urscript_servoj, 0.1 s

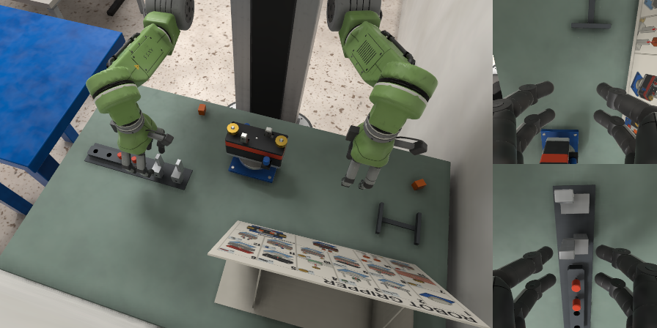R joints -6 15 1 90 131 134 136, 507 -155 866, 0 0 -100, 100 1 0, 48, tips 19 -32 147, 18 32 147, -18 32 147, -18 -32 147. L joints 20 -21 62 71 123 144 -77, 434 325 950, 0 0 -100, 100 0 0, 48, tips 18 32 147, 18 -32 147, -18 -32 147, -18 32 147. Torso joints 800. Base. Camera 834 206 1603, -46 -15 -88, -30 95 -1
servoj([-0.0972, 0.2607, 0.0114, 1.5692, 2.2811, 2.3317, 2.3681]) # right
rq_move(158) # right
set_thumb([0.019, -0.032, 0.147]) # right
set_index([0.018, 0.032, 0.147]) # right
set_middle([-0.018, 0.032, 0.147]) # right
set_ring([-0.018, -0.032, 0.147]) # right
servoj([0.3447, -0.3705, 1.0773, 1.2347, 2.1433, 2.5163, -1.3382]) # left
rq_move(158) # left
set_thumb([0.018, 0.032, 0.147]) # left
set_index([0.018, -0.032, 0.147]) # left
set_middle([-0.018, -0.032, 0.147]) # left
set_ring([-0.018, 0.032, 0.147]) # left
set_torso([0.800])
set_base([0.000, 0.000, 0.0000])

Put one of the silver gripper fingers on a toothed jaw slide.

servoj([-0.0998, 0.2667, -0.0238, 1.5371, 2.3543, 2.2173, 2.4422]) # right
